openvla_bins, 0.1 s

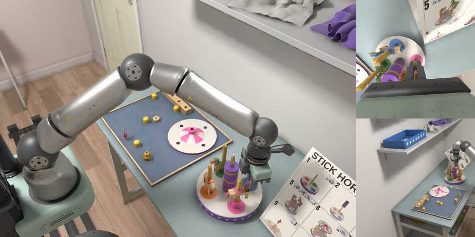R 225 201 942, 3 74 67, 18 65 -74, 7. Camera 1708, -3 -75 -67

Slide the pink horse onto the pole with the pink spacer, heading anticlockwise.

128 135 134 128 128 128 0
